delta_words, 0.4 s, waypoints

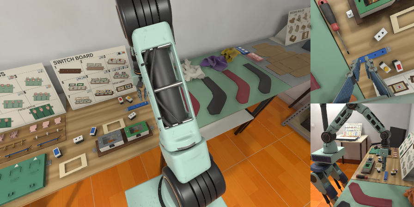R -71 596 565, 1 100 0, -96 0 -30, 16. Base. Camera 687, 0 76 65, 100 0 0

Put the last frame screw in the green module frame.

R right 8 down 41 away 24 ccw 22
